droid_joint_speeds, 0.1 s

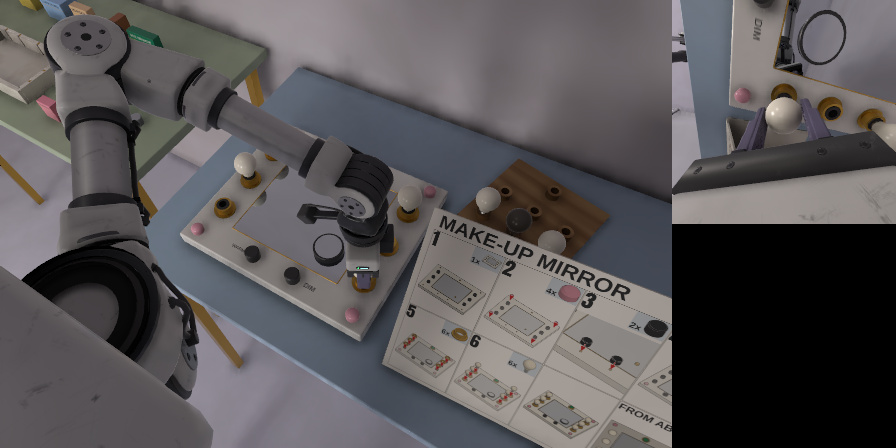R joints -53 105 103 137 90 70 158, 559 -75 89, 1 0 -100, 88 48 1, 46. Torso joints 668. Base. Camera 239 -264 787, 44 33 -83, 52 -85 -6

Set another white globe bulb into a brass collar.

[0.03, 0.01, 0.02, -0.02, -0.03, 0.03, -0.73, 0.47, 0.000, 0.000, 0.000, 0.00]
